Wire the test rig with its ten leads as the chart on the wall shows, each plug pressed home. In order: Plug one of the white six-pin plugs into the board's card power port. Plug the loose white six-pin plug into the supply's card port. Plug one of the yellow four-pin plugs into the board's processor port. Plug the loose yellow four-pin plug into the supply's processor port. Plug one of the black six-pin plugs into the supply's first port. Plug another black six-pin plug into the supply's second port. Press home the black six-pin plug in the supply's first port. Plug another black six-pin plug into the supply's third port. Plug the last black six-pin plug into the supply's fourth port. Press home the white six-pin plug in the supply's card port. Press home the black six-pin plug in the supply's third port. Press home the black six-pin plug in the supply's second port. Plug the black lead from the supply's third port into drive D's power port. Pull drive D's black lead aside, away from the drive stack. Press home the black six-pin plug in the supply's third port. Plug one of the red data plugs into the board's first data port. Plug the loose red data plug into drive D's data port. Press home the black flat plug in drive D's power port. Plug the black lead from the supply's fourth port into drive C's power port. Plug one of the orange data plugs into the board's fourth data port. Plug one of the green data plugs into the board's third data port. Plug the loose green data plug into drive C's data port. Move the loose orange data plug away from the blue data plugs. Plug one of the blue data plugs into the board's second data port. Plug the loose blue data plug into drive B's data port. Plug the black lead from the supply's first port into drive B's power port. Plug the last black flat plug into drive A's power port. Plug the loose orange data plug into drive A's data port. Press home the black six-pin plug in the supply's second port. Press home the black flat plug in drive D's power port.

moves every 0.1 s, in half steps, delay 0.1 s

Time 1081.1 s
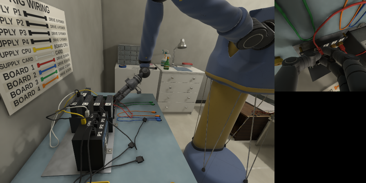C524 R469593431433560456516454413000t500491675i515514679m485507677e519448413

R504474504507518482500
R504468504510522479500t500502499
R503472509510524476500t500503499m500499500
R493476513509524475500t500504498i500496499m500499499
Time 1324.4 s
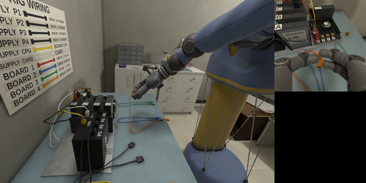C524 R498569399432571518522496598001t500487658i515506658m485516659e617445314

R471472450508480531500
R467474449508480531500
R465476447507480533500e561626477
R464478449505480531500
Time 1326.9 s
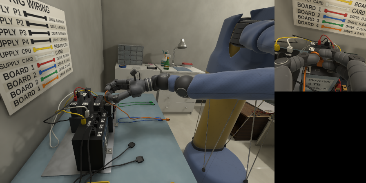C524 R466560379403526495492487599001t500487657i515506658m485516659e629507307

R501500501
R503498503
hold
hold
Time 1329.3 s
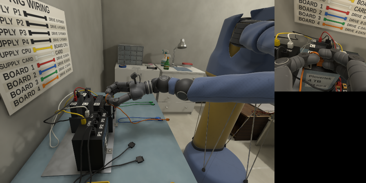C524 R467562379404526495491485598001t500487658i515505658m485515660e630509307

hold
hold
hold
hold
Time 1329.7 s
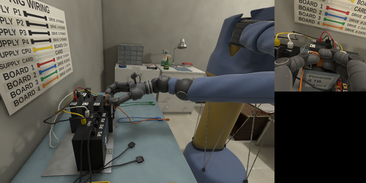C524 R467562379404526495491485598001t500487657i515505658m485515660e630509307

hold
hold
hold
hold
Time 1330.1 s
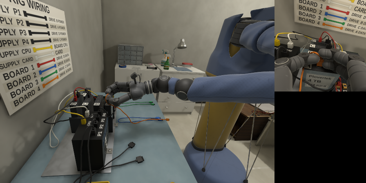C524 R467562379404526495491485598001t500487657i515505658m485515660e630509307

hold
hold
hold
R501504501
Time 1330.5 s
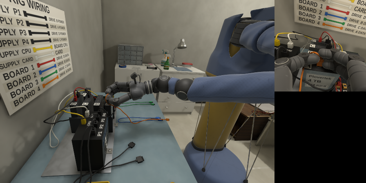C524 R467562379404526495491485598001t500487657i515505658m485515660e630509307

hold
R501504501
R500506503
hold
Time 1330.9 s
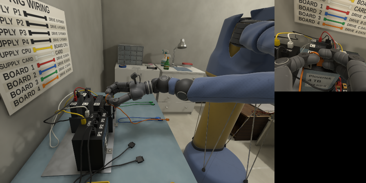C524 R467563379404526495491485598001t500487657i515505658m485515660e630509307

R501506501
hold
hold
R501506501
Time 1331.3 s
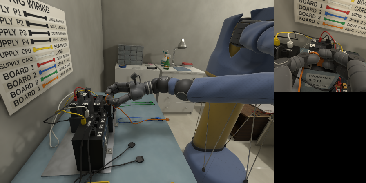C524 R467563379404526495491485598001t500487657i515505658m485515660e629509307

hold
hold
hold
hold
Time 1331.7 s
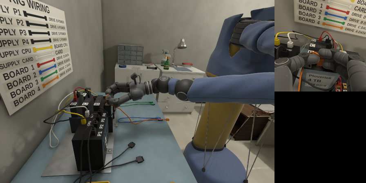C524 R467563379404526495491485598000t500487657i515505658m485516660e630510307

R500508500
hold
R501506501
hold
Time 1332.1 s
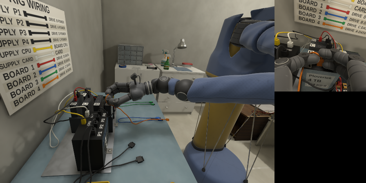C524 R467563379404526495491484598000t500487657i515505658m485516660e629510308

hold
R501502501m500491496
R501500501t500503497i500501499m500495497
Rt500493501i500512501m500504499
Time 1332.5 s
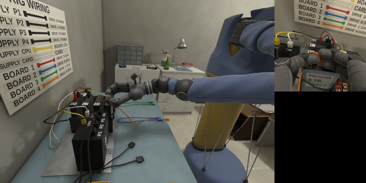C524 R467563379404527495491485598001t500487657i515505658m485516660e630510307

R501500501t500486502i500520502m500510500
Rt500485503i500520502m500510501
Rt500488502i500511501
Rt500492500
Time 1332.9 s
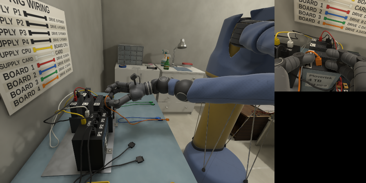C524 R467564379404526495491485598028t500474659i515524660m485525660e630510308

Rm500501500
R513494502e501492499
R525492503t500499500e513488496
R535484505t500501500e523488495
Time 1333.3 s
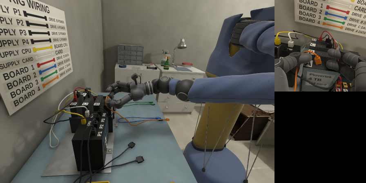C524 R468563379404526495491485598035t500468659i515526660m485526660e630509307

R540474506t500503500e530486493
R544460505t500504500
R544452505
R528466503
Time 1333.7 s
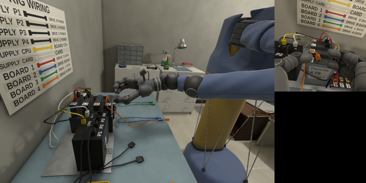C524 R477557379404526495491485598032t500471658i515526660m485526660e637505306

R510486502
hold
R500498503
hold
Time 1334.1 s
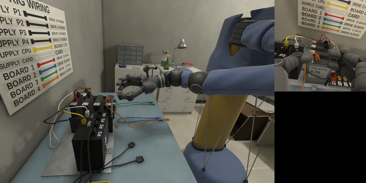C524 R479554379404526495491485598031t500472658i515526660m485526660e640502305

Rt500493508i500508507m500507507
Rt500474518i500527517m500527517
Rt500457519i500549518m500549518
Rt500451510i500553509m500553509
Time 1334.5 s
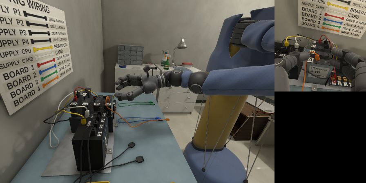C524 R479554379404526495491485598067t500455673i515544674m485544674e640502305

hold
Rt500479497i500517498m500517498
Ri500505499
hold
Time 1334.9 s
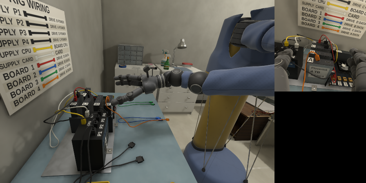C524 R479554379404526495491485598152t500411678i515590678m485590678e640502305

R501496501500500497500t500503499i500496500m500496500
R503490500502498487500t500512500i500488500m500488500e487450496
R506484497502496476500t500511500m500489500e468392495
R507480496503492469500t500510499i500490499m500490499
